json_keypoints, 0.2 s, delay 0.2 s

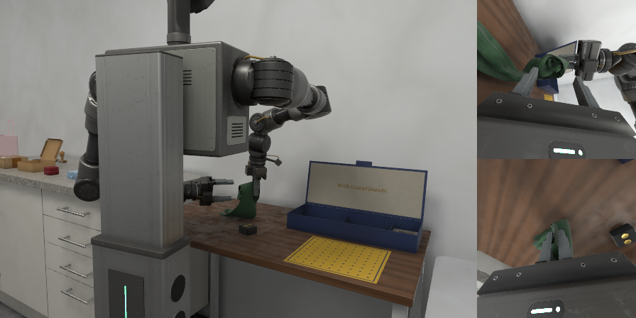R 536 -44 114, 13 11 -99, -77 -62 -17, 9. L 470 42 126, 63 -78 0, -32 -26 91, 70. Base. Camera -773 -544 420, 91 40 -12, 41 -91 2
{"right": {"points": [519.6, -56.3, 232.7, 546.6, -34.8, 116.9, 524.7, -52.5, 112.0]}, "left": {"points": [395.0, 135.2, 125.9, 456.0, 30.1, 166.6, 484.6, 53.3, 84.7]}, "base": [0.0, 0.0, 0.000]}

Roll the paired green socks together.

{"right": {"points": [519.6, -56.3, 232.7, 545.1, -36.0, 116.5, 526.3, -51.1, 112.4]}, "left": {"points": [401.7, 126.1, 126.5, 443.3, 5.4, 137.2, 511.0, 60.2, 115.4]}}
